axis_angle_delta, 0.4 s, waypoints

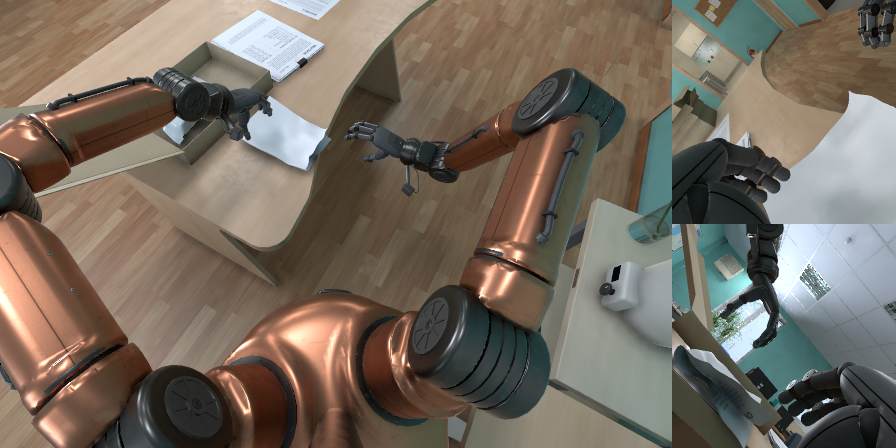R 525 -205 784, 49 58 -65, 42 49 76, 66, tips 12 0 105, 17 79 105, 3 79 105, -10 80 102. L 601 21 852, 9 -10 -99, -67 73 -14, 65, tips 12 -1 105, 17 -78 105, 3 -78 106, -11 -78 102. Camera 40 -15 1401, 43 -12 -90, -26 -97 0

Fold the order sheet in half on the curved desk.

right position: -0.9 0.4 0.0; rotation: -0.54 0.33 0.77 2.3; gripper: 6.6; thumb: 0.0 0.0 0.0; index: 0.1 0.0 0.0; middle: 0.0 0.0 0.0; ring: 0.0 0.0 0.0
left position: -0.5 -5.2 -2.3; rotation: 0.59 0.53 0.61 4.4; gripper: 6.1; thumb: 0.1 0.0 0.0; index: 0.0 0.3 0.0; middle: 0.0 0.3 0.0; ring: 0.0 0.3 0.0
